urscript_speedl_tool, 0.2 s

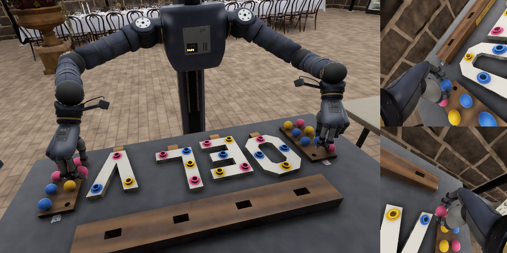R -346 428 422, 0 100 -1, -9 -1 -100, 25, tips 15 27 124, 24 67 125, 6 67 125, -10 41 58, -21 41 52. L 416 466 553, 0 100 0, 21 0 98, 26, tips 15 -26 124, 24 -66 125, 6 -67 125, -10 -41 58, -21 -41 53. Base. Camera 553, -3 57 82, 100 6 0

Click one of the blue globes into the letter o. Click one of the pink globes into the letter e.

speedl(in_tool([0.198, -0.134, 0.001, 0.00, 0.01, -0.23]), a=5) # right
rq_move(228) # right
set_thumb([-0.002, -0.006, 0.003]) # right
set_index([0.000, 0.006, 0.001]) # right
set_middle([0.000, 0.005, 0.001]) # right
set_ring([0.000, 0.007, -0.002]) # right
set_little([-0.001, 0.001, -0.005]) # right
speedl(in_tool([0.030, 0.006, -0.091, 0.00, 0.00, -0.08]), a=5) # left
rq_move(226) # left
set_thumb([0.000, 0.000, 0.000]) # left
set_index([0.000, 0.000, 0.000]) # left
set_middle([0.000, 0.000, 0.000]) # left
set_ring([0.001, 0.001, 0.006]) # left
set_little([0.000, 0.000, 0.000]) # left
set_base([0.000, 0.000, 0.00])
